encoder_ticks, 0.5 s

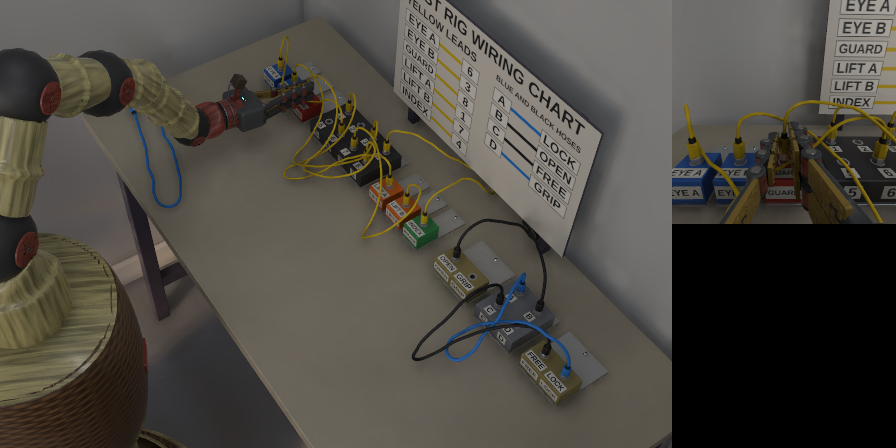R joints -60 41 77 31 44 -59 156, 578 608 78, 91 39 -12, 40 -92 5, 13. Torso joints 307. Base. Camera 378 -916 1502, 11 62 -78, 99 -17 1
1371,2515,2921,2398,2544,1377,3821,13,307,0,0,2048

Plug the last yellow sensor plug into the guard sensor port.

1370,2556,2911,2377,2538,1359,3828,0,307,0,0,2048
